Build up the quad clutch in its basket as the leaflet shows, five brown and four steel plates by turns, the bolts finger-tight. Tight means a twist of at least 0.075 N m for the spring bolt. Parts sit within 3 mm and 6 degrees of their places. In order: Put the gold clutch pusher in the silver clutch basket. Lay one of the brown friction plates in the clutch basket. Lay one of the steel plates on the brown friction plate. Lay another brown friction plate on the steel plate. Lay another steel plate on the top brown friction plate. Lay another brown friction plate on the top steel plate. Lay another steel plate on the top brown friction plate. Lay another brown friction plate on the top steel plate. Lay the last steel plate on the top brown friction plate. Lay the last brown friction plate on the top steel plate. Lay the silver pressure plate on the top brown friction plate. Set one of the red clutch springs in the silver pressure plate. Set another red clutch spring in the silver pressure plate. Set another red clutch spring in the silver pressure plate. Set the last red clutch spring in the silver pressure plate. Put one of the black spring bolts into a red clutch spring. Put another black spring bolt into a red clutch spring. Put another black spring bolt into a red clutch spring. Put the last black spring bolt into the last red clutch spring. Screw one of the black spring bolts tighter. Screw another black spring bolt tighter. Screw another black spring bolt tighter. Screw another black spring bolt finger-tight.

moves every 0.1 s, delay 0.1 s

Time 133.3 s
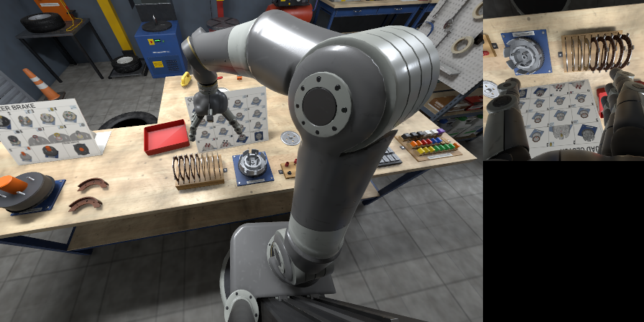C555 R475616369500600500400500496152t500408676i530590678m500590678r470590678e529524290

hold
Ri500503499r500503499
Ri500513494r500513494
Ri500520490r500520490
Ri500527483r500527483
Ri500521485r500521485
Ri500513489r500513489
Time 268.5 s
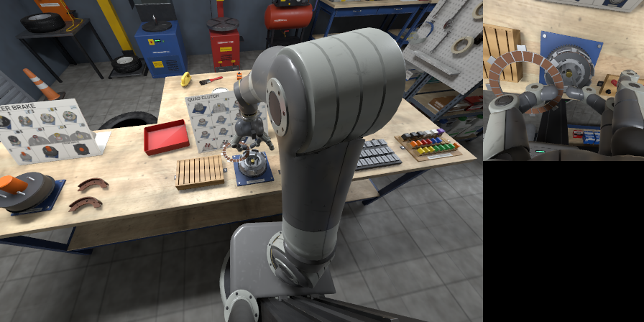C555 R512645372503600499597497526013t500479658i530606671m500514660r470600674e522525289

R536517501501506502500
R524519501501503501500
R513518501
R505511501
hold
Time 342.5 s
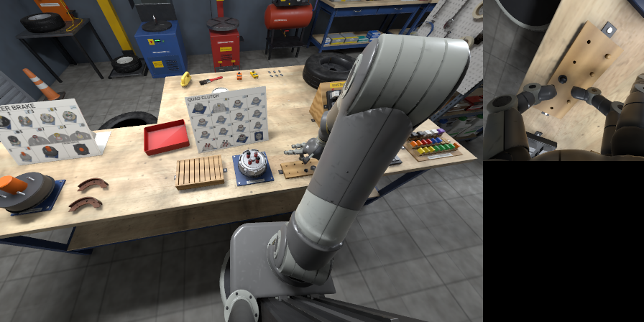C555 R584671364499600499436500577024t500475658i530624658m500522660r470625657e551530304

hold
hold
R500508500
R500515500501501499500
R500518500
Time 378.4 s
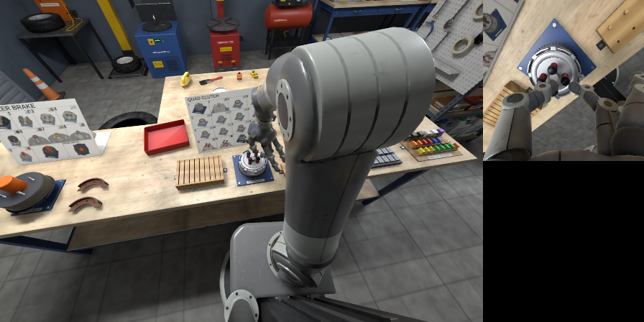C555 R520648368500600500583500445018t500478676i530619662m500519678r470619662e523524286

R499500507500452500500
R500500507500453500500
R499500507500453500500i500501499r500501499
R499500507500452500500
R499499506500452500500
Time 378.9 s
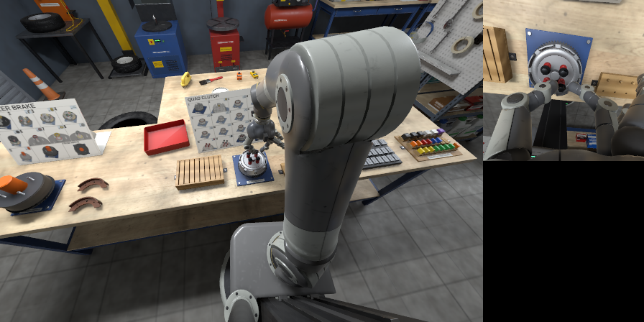C555 R519648372500600500591500542018t500478676i530624657m500519678r470624657e524525290

R499499506500452501500
R499500505500452501500
R499500505501451500500
R499500503501450500500
R499500502500450500500
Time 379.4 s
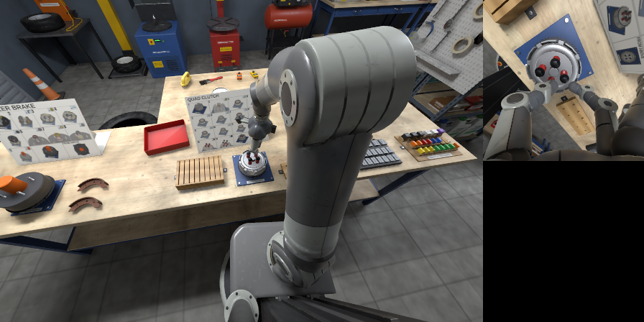C555 R519648375500600500529500596018t500478676i530624657m500519678r470625657e526525292

R500500501500451500500
R500500501500451500500
R500499500500450500500
R500499500500450500500e501500499
R500500499500450500500
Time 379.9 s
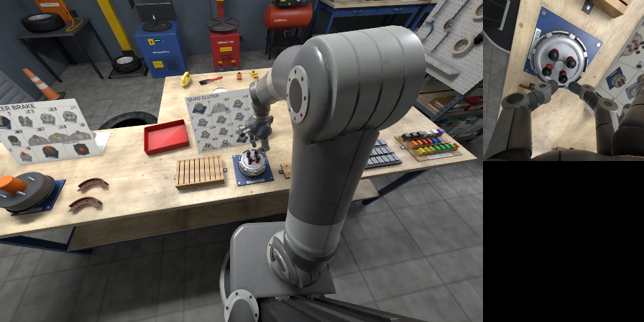C555 R518648376500600500431500572018t500478676i530624657m500519678r470625657e528525293

R499500499500450500500
R501500500501451500500
R501500500501451500500
R500500499500450500500
R500500499500450499500
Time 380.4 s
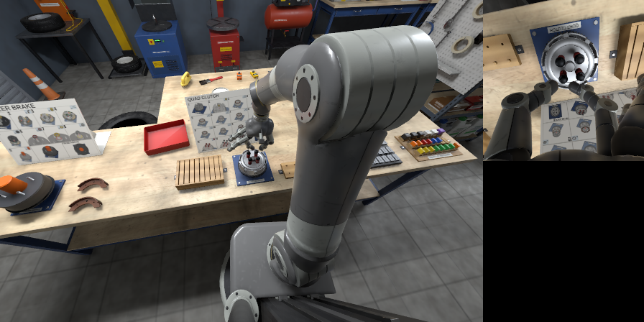C555 R518647375499600501400499494018t500478676i530624657m500519678r470625657e530525293

R500500500500450499500
R500500500500450500500
R500500500500451500500
R501500500500462500500
R500500500500480500500
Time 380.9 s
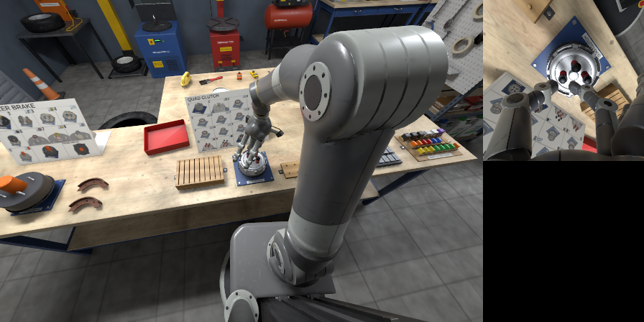C555 R518647375500600500448500415018t500478676i530624657m500519678r470625657e532525293

R500500500500491500500
R500500500500494500500
R500500500500494500500
R500500500500494500500
R500500500500494500500
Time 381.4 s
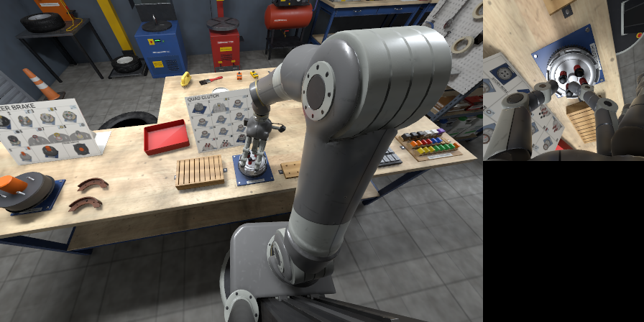C555 R518648375500600500472500404018t500478676i530624657m500519678r470625657e533525293

R500500499500494500500e506499502
R501500500500495500500e512500502
R501500500500497500500e509500502
R500500500
hold
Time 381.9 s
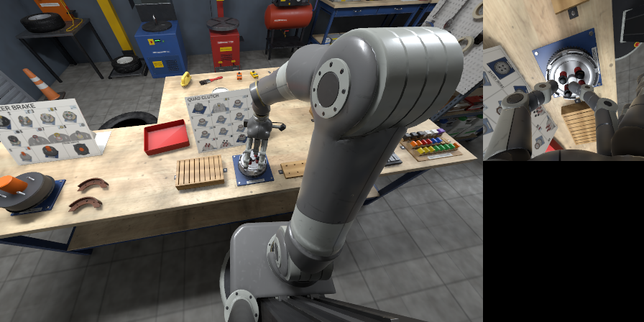C555 R518648375500600500480500402018t500478676i530624657m500519678r470625657e536525294

hold
R500507501500497500500e504502504
R499513501500494500500e508503509
R500513500500496500500
R500509500t500504500m500496500
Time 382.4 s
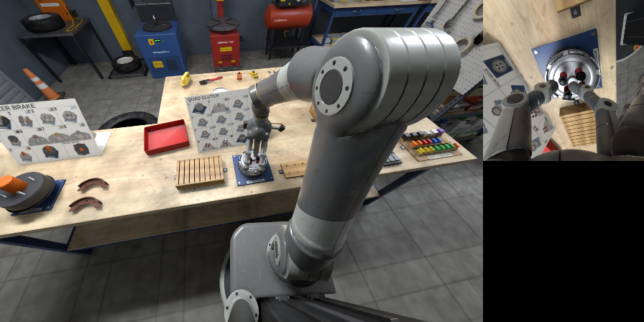C555 R518651375500600500486500401018t500478676i530624657m500519678r470625657e538526297

R499504499t500505500
Rm500496500
R500500500t500502500m500495500
Rt500499500
Rt500503499i500500501m500497499r500499501
Rt500507497i500498502m500492496r500496503
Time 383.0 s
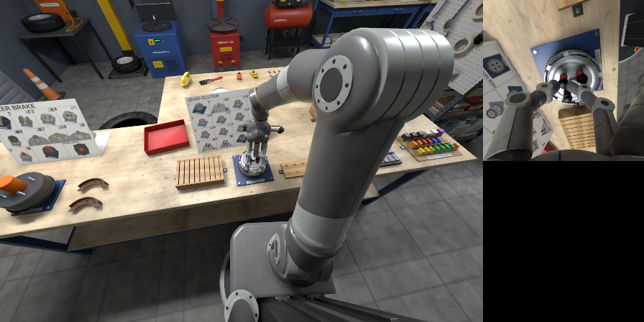C555 R518653375500600500486500401011t500481676i530624657m500515679r470625657e538526298

Rt500511496i500493506m500487494r500493506
R500500500500501500500i500493506m500487494r500493506
R500500500500511500500i500492506r500492506
R500500500500524500500i500492506r500492506
R500500500500537500500i500492506m500487495r500492506
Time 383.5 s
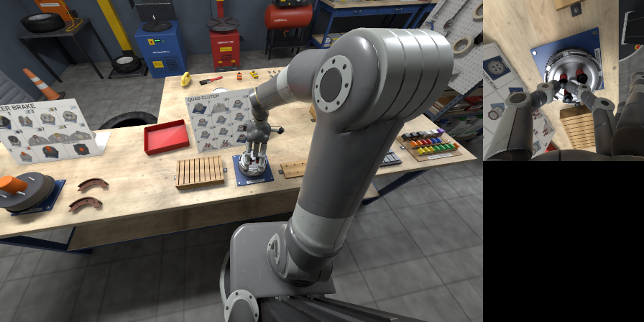C555 R518653375500600500479500402008t500483676i530617663m500514677r470617664e538526298

R500500500500546500500i500492505r500492505
R500500500500550500500i500492505r500492505
R500500500500551500500i500492505
R499500500500550500500i500492505r500494503
R499500500500550500500i500492504
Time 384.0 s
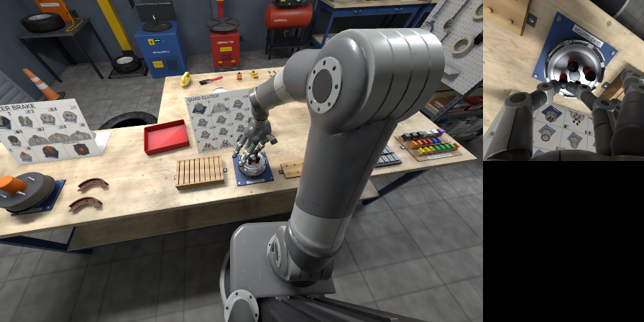C555 R518653376500600500412500452008t500483676i530605671m500514677r470605672e536526297

R500500500500551500500
R499500500500551500500r500496502
R499500500500550500500i500497501r500495502
R499500500500550500500
R499500500500550500500
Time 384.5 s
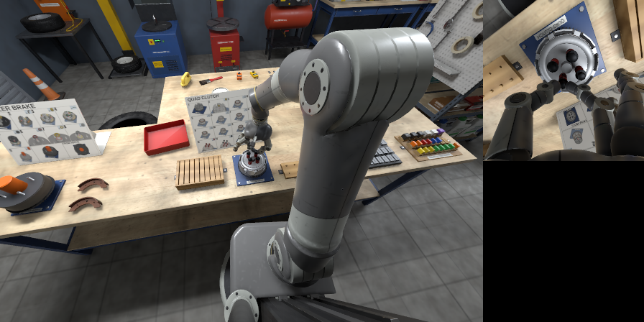C555 R518653376500600500416500554008t500482676i530596676m500513677r470597675e532526297

R499500500500550500500
R499500500501550500500
R499500500501550500500
R499500500500550501500
R499500501500551501500
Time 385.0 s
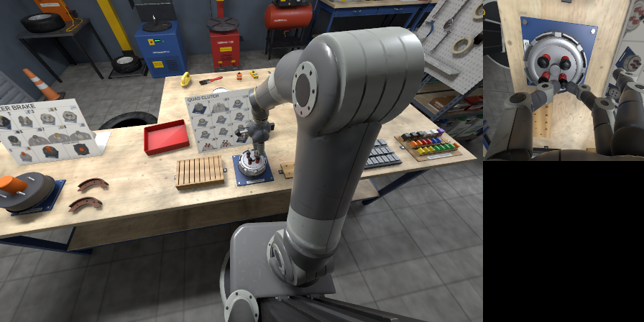C555 R518653376501600500487500599008t500482676i530595676m500514677r470595676e530526296

R499500501500551500500
R499500500500550500500
R499501501500550500500
R499500501500550500500
R499500501501550500500
